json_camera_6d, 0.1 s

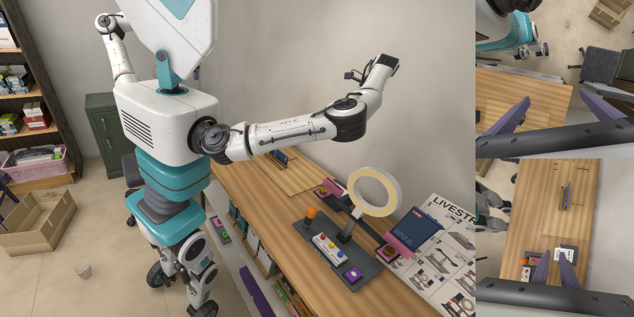R 394 -93 813, -17 71 69, 88 -21 44, 23. L -244 -403 1013, -6 83 56, -75 -41 52, 128. Base. Camera 720, 6 -83 -56
{"right": {"position": [0.394, -0.093, 0.813], "rotation": [-0.452, -0.677, 0.581, 0.875, -0.211, 0.436], "gripper": 0.023}, "left": {"position": [-0.244, -0.403, 1.013], "rotation": [-0.655, 0.389, -0.647, -0.753, -0.406, 0.518], "gripper": 0.128}, "base": [0.000, 0.000, 0.000]}

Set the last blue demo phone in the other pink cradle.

{"right": {"position": [0.375, -0.113, 0.860], "rotation": [-0.429, -0.759, 0.489, 0.874, -0.213, 0.436], "gripper": 0.023}, "left": {"position": [-0.244, -0.403, 1.013], "rotation": [-0.655, 0.389, -0.648, -0.753, -0.406, 0.518], "gripper": 0.128}, "base": [0.000, 0.000, 0.000]}
